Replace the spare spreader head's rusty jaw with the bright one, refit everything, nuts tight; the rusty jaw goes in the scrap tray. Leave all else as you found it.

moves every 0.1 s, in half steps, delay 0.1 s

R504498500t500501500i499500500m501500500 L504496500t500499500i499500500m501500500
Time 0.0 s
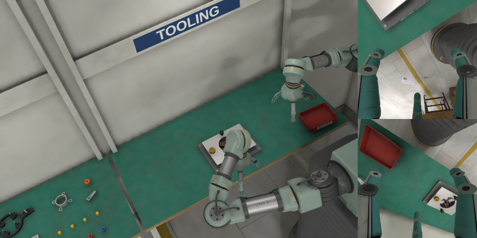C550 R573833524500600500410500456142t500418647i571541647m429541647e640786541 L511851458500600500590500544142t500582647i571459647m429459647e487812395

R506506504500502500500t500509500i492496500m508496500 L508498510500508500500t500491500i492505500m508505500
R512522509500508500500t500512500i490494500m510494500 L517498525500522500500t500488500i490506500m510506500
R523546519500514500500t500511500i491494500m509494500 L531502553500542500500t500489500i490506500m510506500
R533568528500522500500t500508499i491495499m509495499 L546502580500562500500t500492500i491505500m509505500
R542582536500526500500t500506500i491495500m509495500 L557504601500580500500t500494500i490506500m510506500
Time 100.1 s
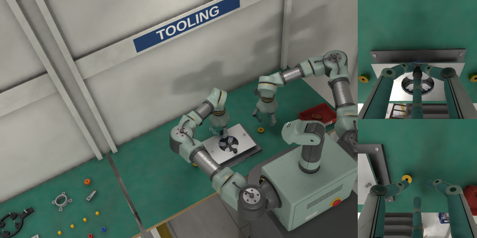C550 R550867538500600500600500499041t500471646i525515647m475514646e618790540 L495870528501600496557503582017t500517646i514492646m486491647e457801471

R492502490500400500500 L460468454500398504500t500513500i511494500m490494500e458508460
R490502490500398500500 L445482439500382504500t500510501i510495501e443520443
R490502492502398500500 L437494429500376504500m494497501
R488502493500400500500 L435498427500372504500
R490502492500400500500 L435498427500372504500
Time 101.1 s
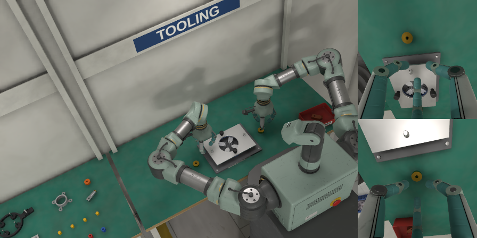C550 R545868536500600500517500599041t500471646i525515647m475514646e612786540 L473864506501600499418501557041t500529646i525486646m476486647e436807446

R492502494500398500500 L449512442500380502500
R492502494500400500500 L464524458500390500500
R492502494500404502500 L481532475500414500500
R494502494500412500500 L491530488500436500500
R496502494500430500500 L498520494500462502500
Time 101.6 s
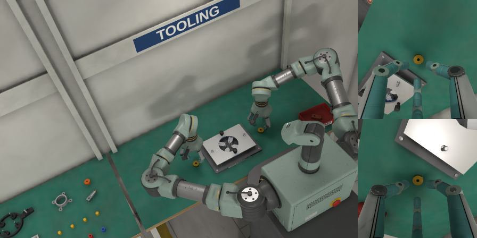C550 R543869535500600500448500585041t500471646i525515647m475514646e609785539 L463867495501600500402501479041t500529646i525486646m476486647e430813433

R498500496500448500500
R498498496500470500500 L502500498
L504496500500500500500
hold
hold
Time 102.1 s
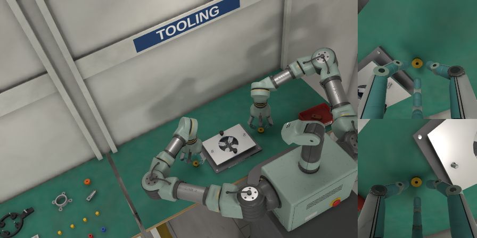C550 R542870535500600500421500562041t500471646i525515647m475514646e607784539 L462870495500600500407500463041t500529646i525486646m476486647e430816432

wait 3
R504498500
hold
hold
R508516502500492502500 L504502500500486500500
R510532502500484502500 L504506502500472500500
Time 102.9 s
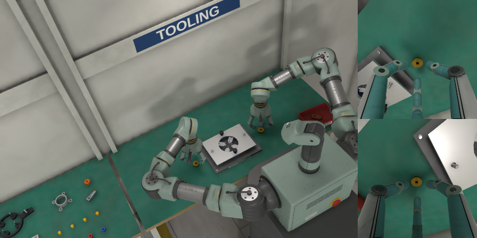C550 R542870535500600500421500562041t500471646i525515647m475514646e607784539 L462870495500600500407500464041t500529646i525486646m476486647e430816432

R510546502500480502500 L502516502500448500500
R506548502500482500500 L502522504500430500500
R504544500 L500526502500418500500
R502536500 L502526500500418500500
R502522498 L502524500500432500500
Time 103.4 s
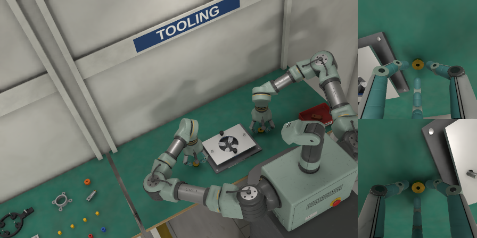C550 R543879535500600500415500553041t500471646i525515647m475514646e607789540 L462874496500600500429500429041t500529646i525486646m476486647e431820433

R502510498 L502524498500450500500
L502528498500472500500
Rt500503500i497498500m503498500 L502528500t500497501i497502501m504502500
Rt500504500i496498500m504498500 L502522500t500496501i496502501m505503500
Ri496498500 Lt500495500i496502500
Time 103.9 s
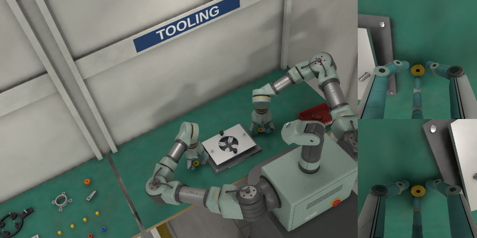C550 R543881535500600500415500553039t500473646i524514647m476513646e606791540 L462880495500600500452500412038t500528647i524487647m477487647e432826432

Rt500504500i496497500m504498500 Lt500494500i494503500m505503500
Rt500504500i496497500m504498500 Lt500494500i494503500m505503500
Rt500504500i496497500m504498500 Lt500495500i495503500m505503500
Rt500504500i495498500m504498500 Lt500499499i498501499m502501499
Rt500504500i499500500m501499500 Lt500495498i494504497m506504497
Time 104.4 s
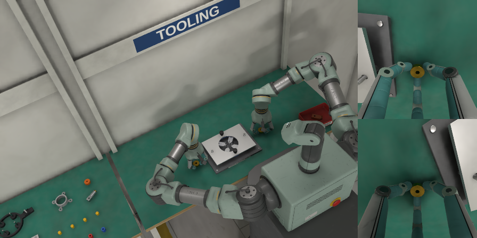C550 R543881535500600500415500553027t500478646i519511647m481511647e606791540 L462881496500600500452500412026t500521647i518489648m482490648e432827432

Rt500502499i495497498m504498498 Lt500491496i489507494m511506494
Rt500506497i490494495m509495495 Lt500488495i486508492m514508492
Rt500509496i486491493m514492493
Rt500509496i487493493m513493494 Li487508493
Rm512493494
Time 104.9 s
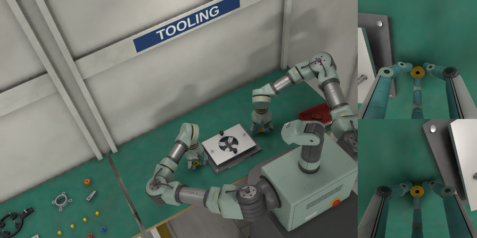C550 R543881535500600500415500553024t500480646i517509647m483510646e606791540 L462881496500600500452500412024t500521647i517490646m483491646e432827432

hold
hold
R502482498 L502482498500498500500
R502466498 L502466498
R500438498 L504438500500492500500
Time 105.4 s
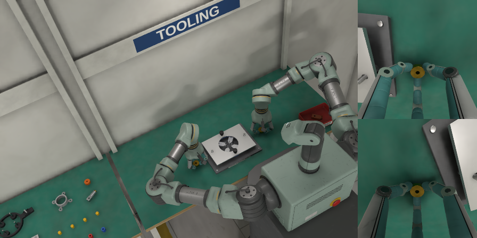C550 R543880535500600500415500553024t500480646i517509646m483510646e606791540 L462880496500600500452500412024t500521647i517490646m483491646e432827432

R496422494500502500500 L510422502500488500500
R467420480 L537420516500480500500
R436434463500504500500 L568432531500474500500
R410458450 L592458546500474500500
R405480446500504500500 L596480548500476500500
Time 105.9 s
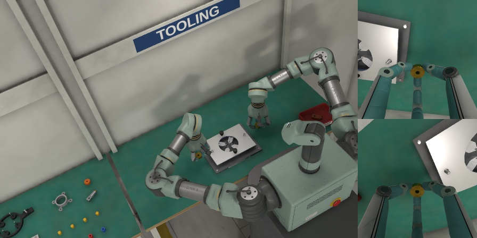C550 R537867532500600500416500554024t500480646i517509646m483510646e604783538 L469867498500600500463500407024t500521647i517490646m483491646e433821437

R420494454 L584494540500482500500
R440500463 L563498529500486500500
R467498478 L539498516
R485498489
R498498496
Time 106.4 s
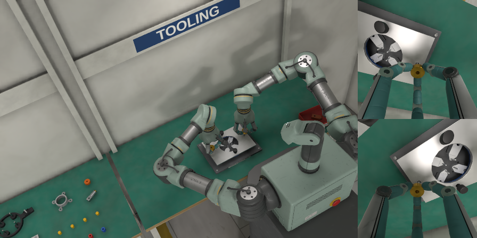C550 R523866525500600500416500555024t500480646i517509646m483510646e588782535 L483866505500600500474500404024t500521647i517490646m483491646e440822451

hold
hold
R500502498500494502500 L502500500500510500500
R498508498500488502500 L502502498500520500500
R498514498500488500500 L502504498500528502500
R500516498500492500500 L502506498500530502500i488507494m513507494
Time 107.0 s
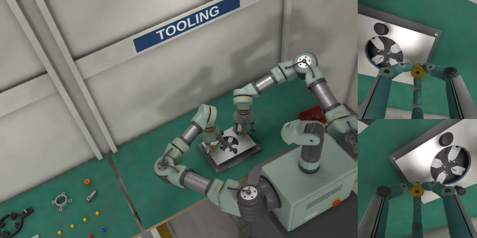C550 R522867524499600500414499552024t500480646i517509646m483510646e588783535 L483866505500600500468500405024t500521647i517490646m483491646e441822451

R502516498 L502508498502522500500
R502514498 L502512498500514500500
R502510498 L502514498
L502514500
Rt500510496i489493495m512494495 L502510500
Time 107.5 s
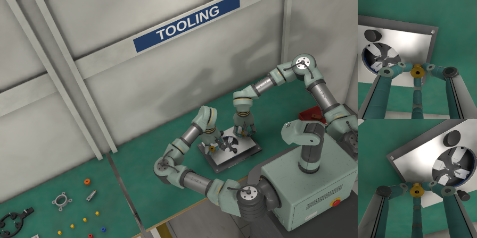C550 R522870525500600500413500550023t500479646i517509646m482509646e587785535 L483869505500600500456500410024t500521647i517490646m483490646e440822451

R502500498
hold
hold
R502500498500548500500 L504500498500548500500
R502500498500596500500 L502498498500596500500
R502500498500636500500 L502498498500636500500
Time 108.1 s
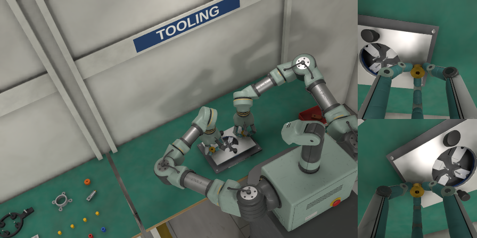C550 R522870525500600500415500553024t500480646i517509646m482510646e587785535 L483870505500600500452500412024t500521647i517490646m483491646e441823451

R502500498500648500500 L502498498500648500500i489509495
R502500498500654500500 L502498498500650500500
R500500498500654500500 L502498500500652498500
R500500498500656500500 L502498500500652498500
R500500498500654500500 L502498500500652500500
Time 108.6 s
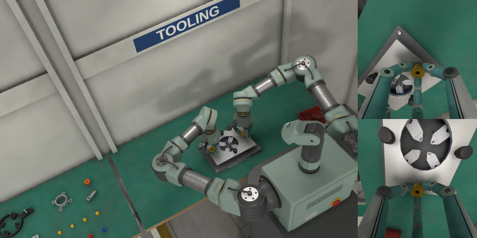C550 R522870525500600500499500600024t500480646i517509646m483511646e587788536 L483870505500600500400500493024t500521647i517490647m483491646e439814450

R502500498500654502500 L502498500502652500500
R502500498502654502500 L502498500502652500500
R502500498500656500500 L502498500500652500500
R500500498500656500500t500508496i487493494m511491494 L502498500500652500500
R500500498500656500500e496520502 L502498500500652500500
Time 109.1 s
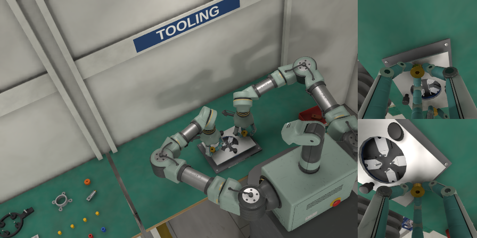C550 R522870524500600501587500548024t500481646i518510647m483511646e588792537 L483870505500600500446500584024t500520646i518490647m483490646e439807450

R502500498500654500500 L502498500500652500500
R502500498500654500500 L502498500500654500500
R502500498500654500500 L502498500500654500500
R500498498500654500500 L502498500500654500500
R502500498500656500500 L502498500500652500500
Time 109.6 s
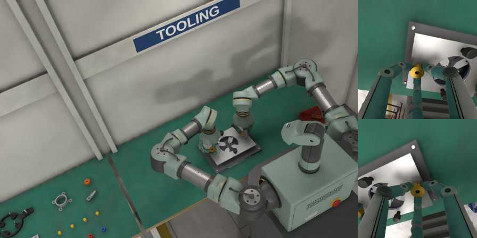C550 R522870524501600500584499446024t500480646i518509647m483510646e589796538 L483870505500600499548501588024t500520646i517490647m483490647e440800451

R502498498500656500500i486495493m510492495 L504498500500652500500
R502500498500656500500 L504498500500652498500
R502498498500654500500 L504498500500652498500
R500498498500654500500 L502498500500652498500
R500498498500654500500 L504498500500652500500
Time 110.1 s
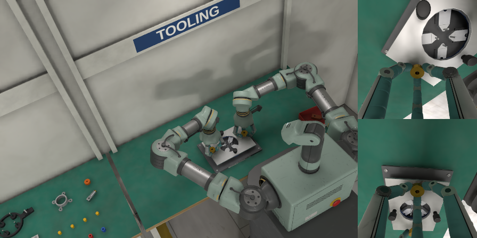C550 R522870524500600499491499400023t500480646i518509646m483510646e590802539 L483870505500600499600500499024t500520646i517489647m483490647e441794452

R502498498500654500500 L504498500500654500500
R502498498500654500500 L504498498500654500500
R502498498500646500500t500507497i490496496m508495496 L502498498500646500500t500492497i491507495m511505495
R502498498500608500500t500502499i497499499m503498499 L502498498500608500500t500497499i497502499m504502499
R502498498500554500500t500499500i501500500m500501500 L502498498500554500500t500501500i501500500m499499500
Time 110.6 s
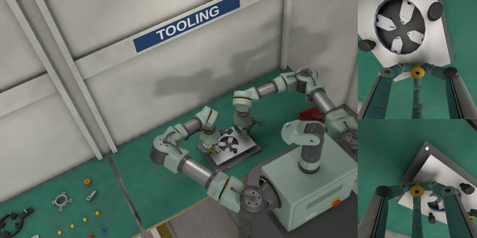C550 R522870524500600499412500452024t500479646i517509646m483509646e591809539 L483870505500600500556500417024t500520646i516489647m482490647e442789452

R502498498500476500500t500498500i502501500m499501500 L502498498500476500500t500502500i502499500m498499500
R502498498500410500500t500497500i502502500m498501500 L502498498500410500500t500503500i503499500m498498500
R502498498500366500500t500498500 L502498498500366500500t500504500i504498500m497498500
R502498500500348500500 L502498500500346500500
R502498500500342500500t500501500i502501500m499501500 L502498500500342500500t500501500
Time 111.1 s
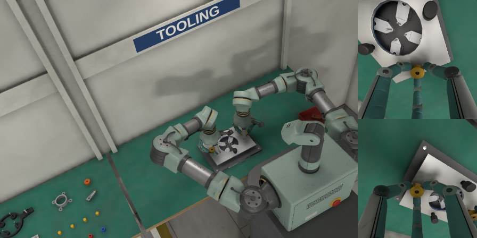C550 R522870524500600499414500448030t500476646i520511646m480511646e590808539 L483870505500600500559500419031t500524647i520488647m479488647e442790452

R502498500500342502500t500500501 L502498498500340500500
R502498498500342502500i502501500m498502500 L502498498500342500500
R502498498500342502500t500499500 L502498498500342500500i501501500
R502496498500340500500t500499500 L502496500500342502500
R502496498500340500500 L502498498500342502500
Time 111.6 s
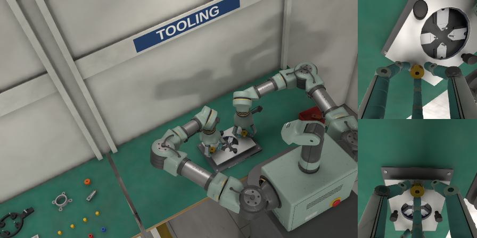C550 R522871524500600499508499400033t500476647i522512646m478512646e590800539 L483870505500600499598500518035t500525647i522487647m478488647e441795451

R502496500500340500500 L502496500500342502500
R502498500500342500500 L502498498500340500500
R502498500500342500500 L502496498500340500500
R504498498500342500500 L500498498500340500500
R502496498500342502500 L500498498500342500500
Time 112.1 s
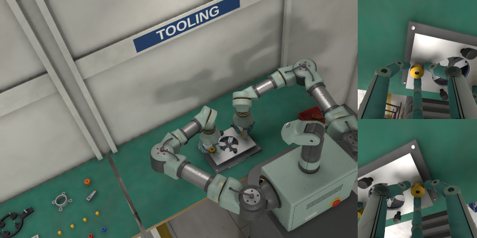C550 R522871524501600500593499464034t500475647i522512646m478513646e588794537 L483870505501600499527500596035t500525647i522488647m478488647e440801451

R504498498500342500500 L502498498500342500500
R502498500500342500500 L502498498500342502500
R502498500500340500500 L504498498500342502500
R502498500500340500500 L502498498500342502500
R502496498500342500500 L504498500500342500500
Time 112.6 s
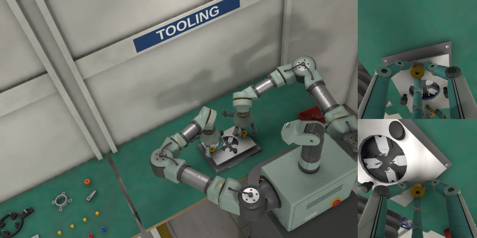C550 R522871524501600501580499560034t500475647i522512646m478513646e587789536 L483870505501600500433500574035t500525647i522488647m478488647e439808450

R502496498500342500500 L502496500500340500500
R504498498500342500500 L502496500500340500500e506550504
R502498500500340500500 L502498498500342500500
R504498500500342500500t500504500i497499500m503498500 L504498498500342500500t500495500i495502500m505502500
R502498500500342500500t500505500i496498500m504498500 L504498498500342500500i494503500m506503500
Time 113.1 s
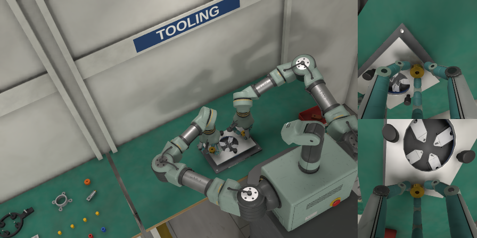C550 R522871524500600501470499595034t500475647i522512646m478513646e587786535 L483870505500600500408500461035t500525647i522488647m478488647e439817450

R502496498500350500500t500505500m504498500 L502498498500350500500t500494500i494503499m506503499
R502498498500390500500i496498500m504498500 L502498498500390500500t500499499i494503499m506503499
R502496500500438500500t500500499i496498500m500501500 Lt500496499i495502498m505503498
Ri496498500 L502498500t500493497i490505495m509507495
Rt500505498i497498498m504498498 Lt500489495i485508492m513509492
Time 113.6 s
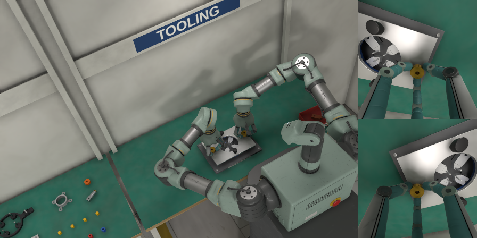C550 R522870524499600500406499535027t500478647i518511647m481511647e586784535 L483870505500600500474500404026t500521647i518490648m482489648e441824450

R502498498t500509497i493495496m509495496 Lt500489495m514510492
Rt500507498i495496497m507496497 Lm513509493
R502498498500528500500t500507498i493495496m507495497 L502496498500526500500
R502498498500574500500t500508497i492494495m508494496 L502496498500574500500
R502498498500620500500 L502496498500618500500
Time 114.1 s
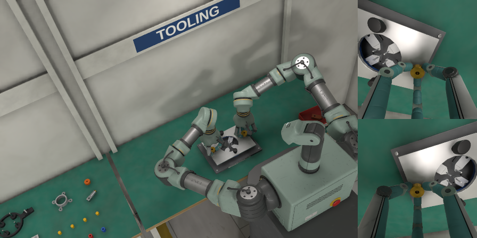C550 R522870524500600500406500535024t500479646i517510646m482511646e586784535 L483871505500600500473500404024t500520646i517490647m483490647e441824450

R502498498500646500500t500509497i491495496m509494496 L502496500500646500500
R502498498500654500500 L502496498500654500500
R502498498500658502500i490494496m509493496 L502496498500656500500
R502498498500658502500t500510496i489493494m511492495 L502496500502656500500i488509493m515506493
R502498498500658502500i488492493m512491494 L502496500502658500500
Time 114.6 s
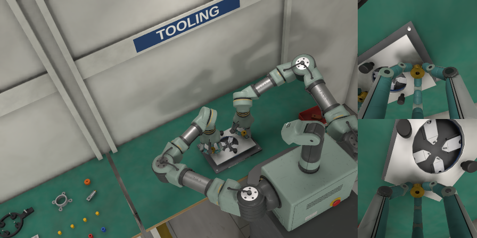C550 R522871524500600500473500596024t500480647i517510646m483511646e587786535 L483871505500600500406500465024t500520646i516489647m482491647e439817450

R502498498500658500500 L502496500500658500500
R502498498500658500500 L502496500500658500500
R502498498500660500500 L502496500500658500500
R502498498500660500500 L502496500500658500500
R502498498500658500500 L502496498500658500500
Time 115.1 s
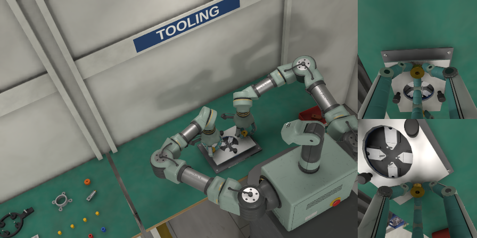C550 R522871525500600500567500574024t500480647i517510646m483511646e588789536 L483871505500600500420500560024t500520646i517490647m483490647e439808450

R502498498500658500500 L502496498500658500500
R502498498500658500500 L502498498500658500500
R502498498500658500500m510490494 L502496498500658500500
R502498498500658500500 L502496498500658500500
R502498498500658500500 L502496498500656500500
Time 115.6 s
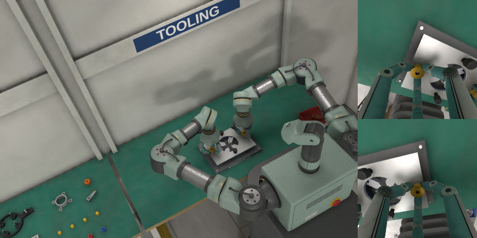C550 R522871525500600500592500462023t500480647i518510646m484511646e589794538 L483871505500600499529501596024t500520646i517490647m483490647e440801451

R502498498500658500500 L502496498500656500500
R502498498500658498500e500536504 L502496498500658500500
R502498498500658498500 L502498498500658500500
R502498498500660500500 L502496498500658500500
R502498498500660500500 L502496498500658500500
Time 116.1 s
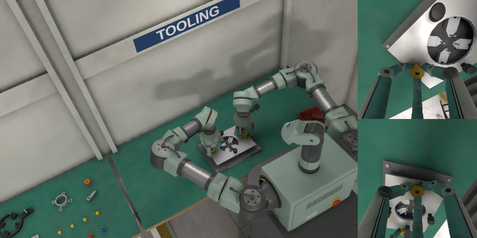C550 R522871525500600499518499402023t500480647i518509646m483511646e590800539 L483871505500600500596500528024t500520646i517490647m483490647e441795451

R502498498500658500500 L502496498500658500500
R502498498500658500500 L502498498500658500500
R502498498500658500500 L502496498500658500500i488510493
R502498498500634500500t500506498i493497498m505495498 L502496498500632500500t500495498i494505497m507504497
R502498498500588500500t500501500i500500501m501500500 L502496498500588500500t500499500i499500500m501500500
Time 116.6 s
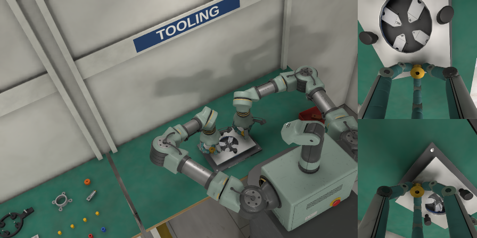C550 R522871524500600500413500450023t500480647i517509646m483510646e591807539 L483871505500600500559500419024t500520646i517490647m483490647e442790452

R502498498500516500500t500498500i501501500m499501500 L502496500500516500500t500502500i501499500m499499500
R502498498500440500500t500497500i502501500m498501500 L502498498500440500500t500503500i502499500m498499500
R502498498500384500500t500496499i503502499m497501499 L502498500500384500500t500504499i503499499m497498499
R502498500500354500500 L502498498500354500500
R502498500500344500500i502500500 L502496498500344500500t500501500i502498500m497499500
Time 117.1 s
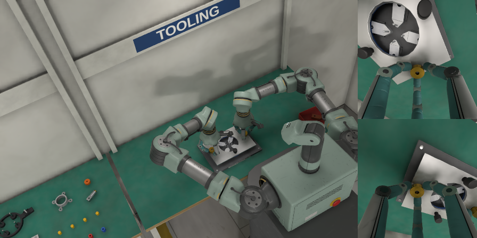C550 R522871524500600500410500457029t500476647i519511646m480512646e591808539 L483871505500600500553500415030t500523647i520489647m480488647e442790452

R502496500500342500500t500499500i501500500m499500500 L502498498500342500500t500501500i502499500m498499500
R502496498500342500500i501501501m499500501 L502498498500342500500m499500500
R502496498500342500500m499500501 L502498500500342500500
R502498498500342500500 L502498500500342500500
R502498498500342500500 L502496500500340500500
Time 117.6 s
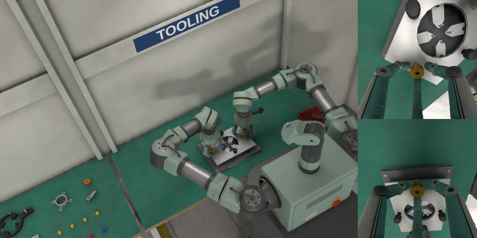C550 R522871525500600500498500400034t500475646i522512647m479513646e590800539 L483871505500600500600500509035t500525646i522487646m478487647e441795451

R502498498500342500500 L502498498500340500500
R502496498500342500500 L502498498500340500500
R502496498500340500500 L502498498500342500500
R502498500500340500500 L502498498500342500500
R502498500500340500500 L502496498500342500500
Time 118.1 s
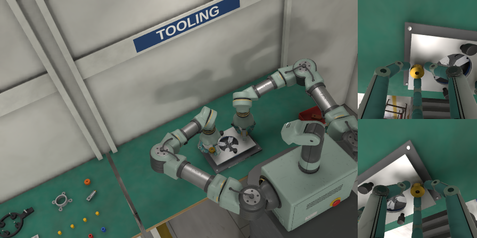C550 R522871524501600500589499454034t500475646i522513647m478513647e588794538 L483871505501600500535500594035t500526646i522487646m478487647e439801451

R502498500500342500500 L502498498500342500500
R502496500500342500500 L502496500500342500500
R502496498500342500500 L502498498500342500500
R502498498500342500500 L502498498498342500500
R504498498500342500500 L502498498500340500500
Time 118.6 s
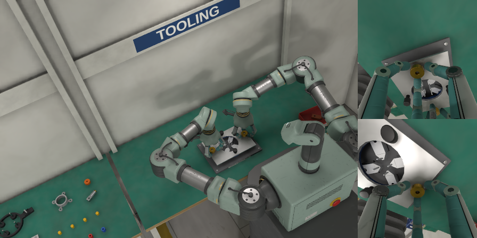C550 R522871525500600501580499560034t500475646i522513647m478513647e587789536 L483871505501600500432500573035t500526646i522487646m478487647e439808450

R502498500500342500500 L502498500500340500500
R504498498500342500500 L504498500500342500500
R502496500500340500500 L504498500500342500500
R502496500500340500500 L502496500500342500500
R502496500500340500500t500504500i495497500m504497500 L502498500500342500500t500496500i496502500m504502500
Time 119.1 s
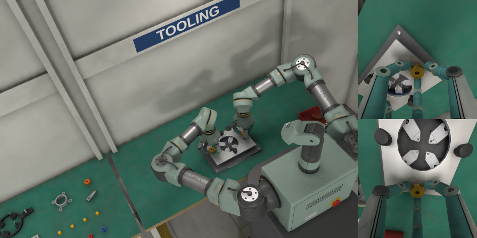C550 R522871524500600501481499598034t500475646i522513647m478513647e587786535 L483871505500600501405501470035t500526646i522487646m478488647e439816450

R502498498500342500500 L502498498500342500500
R502498498500368500500t500505500i495497500m504497500 L502498498500368500500i496502500m504502500
R502498498500416500500t500505500i495497500m502499500 L502496498500416500500t500496500i496502500m504502500
Rt500502499i496497498m505499498 L502496498500460500500t500501500i496502500m504502500
Rt500506497i492495495m510496495 Lt500499500i498501499m502502499
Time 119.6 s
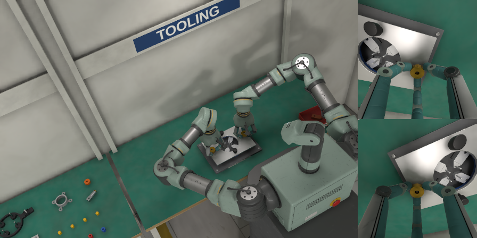C550 R522871524499600500409499542027t500478647i518511647m480510647e586784535 L483871505500600500468500405028t500522646i519489647m481489647e440823450

Rt500508496i489493494m513494494 Lt500495498i493504496m507505496
Rt500506497i492494495m510496495 Lt500491496i488506493m512507493
R502496498500508500500m509496496 L502498498500510500500t500491496i487507493m513508493
R502496498500548500500i492495496 L502496498500550500500
R502496498500596500500 L502496498500598500500
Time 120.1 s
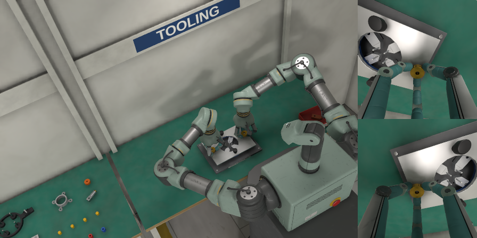C550 R522871525499600500406500534024t500479646i517510646m482510646e586784535 L483871505500600500477500403024t500520646i518491646m483490646e440824450

R504496498500636500500 L502496498500636500500m512507494
R502496498500652500500 L502496498500652500500i488507495
R502496498500656500500 L502496498500658500500
R502496498500658500500t500507497i490495495m509494495 L502496500500658500500
R502496498500658500500t500508497i488495495m511493495 L502496500500660500500
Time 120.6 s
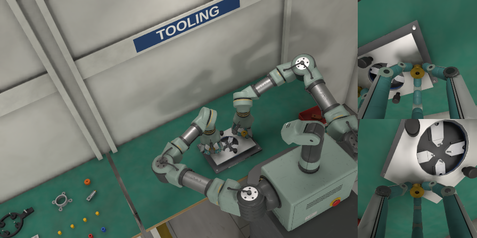C550 R522871525500600500463500593024t500479646i517509646m482511646e587786535 L483871505500600500412500453024t500520646i517490646m483490646e439817450

R502496498500658500500t500509496i487494494m512492494 L502496500502658500500
R502496498500658500500 L502496500502660500500i489507494m513505494
R502496498502658500500m512491494 L502498498502658500500
R502496498502658500500t500508497 L502498500500660500500
R502496498502658500500 L502496500500658500500
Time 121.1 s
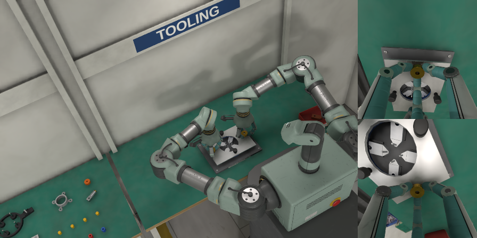C550 R522871525500600500567500574024t500480646i517510646m482510646e587789536 L483871505501600500419501559024t500520646i517490646m483490646e439808450

R502496498500658502500 L502496500500660500500
R502496498500658502500 L502496498502658500500
R502496498500658502500 L502496498502660500500
R502496498500658500500 L502496498500658500500
R500496498500658500500e502536506 L502498500500660500500
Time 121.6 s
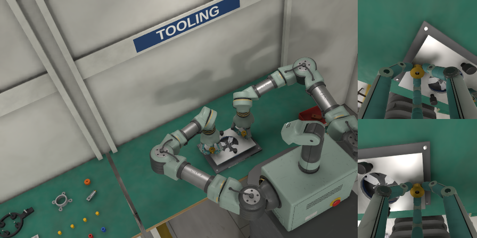C550 R522871525500600500596500473024t500480646i517510646m483510646e588793537 L483871505501600500518500598024t500520646i517490646m483490646e439801451

R500496498500658500500 L502496500500658500500
R500496498500658500500 L502496498500658500500
R500496498500658500500 L502496498500658500500
R500498498500658500500 L502498498500660500500
R502496498500660500500 L502498498500660500500
